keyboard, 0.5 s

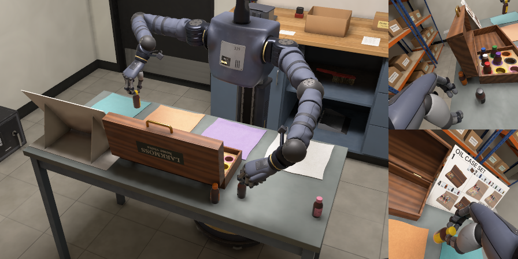R -278 899 1661, 0 100 0, -68 0 -73, 12, tips 16 33 124, 24 60 125, 6 61 125, -10 43 56, -22 42 51. L 189 938 1085, 0 95 31, 100 0 0, 36, tips 15 -21 124, 23 -72 125, 7 -73 126, -10 -40 66, -21 -39 60. Base. Camera 1885, -1 56 83, 100 1 0

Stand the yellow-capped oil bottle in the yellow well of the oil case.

R> d80 r3 s61 q5 x12 L> a13 f1 w2
